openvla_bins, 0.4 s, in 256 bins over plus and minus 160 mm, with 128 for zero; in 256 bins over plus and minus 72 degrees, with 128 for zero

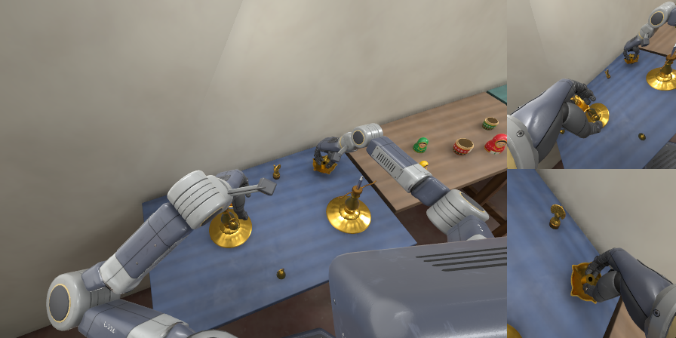R 266 -22 1022, 8 63 77, -67 -54 51, 16, tips 15 31 124, 23 62 125, 7 62 125, -10 40 64, -21 39 57. L -21 82 635, 26 61 75, 4 77 -64, 44, tips 15 -17 124, 23 -76 125, 7 -77 125, -10 -40 66, -21 -39 60. Base. Camera 842, -8 -63 -77

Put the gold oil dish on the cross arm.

128 113 94 128 127 127 1 128 128 128 128 128 128 128 127 128 128 128 124 128 129 126 128 128 128 128 128 128 117 128 128 128 128 128 128 128 128 128 128 128 128 128 128 128 128 128 128
